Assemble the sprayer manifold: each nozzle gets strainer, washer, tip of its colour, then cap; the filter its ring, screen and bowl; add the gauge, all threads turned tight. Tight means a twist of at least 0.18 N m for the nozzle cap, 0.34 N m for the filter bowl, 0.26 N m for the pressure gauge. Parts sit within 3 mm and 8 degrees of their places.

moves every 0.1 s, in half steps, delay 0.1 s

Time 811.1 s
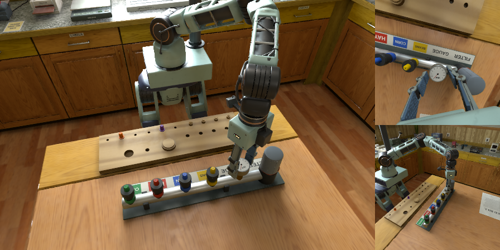C545 R538646355501600500567499574058e550570441

R500500502500388500500e486476498
R500500500500390500500
R500500500500388500500e484478498
R500498500500388500500
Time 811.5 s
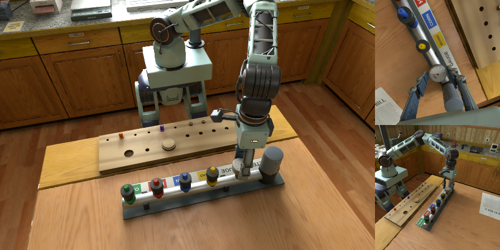C545 R538646355501600500489500599058e547564441

R500498500500388500500e481476497
R500500500500390500500
R500500500500390500500e481478495
R500498500502390500500
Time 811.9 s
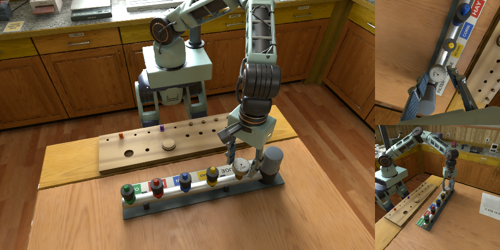C545 R538645355501600500418500557058e543559440

R500500500500388500500
R500500500500390498500e477478495
R500500500500390500500
R500500500500390500500
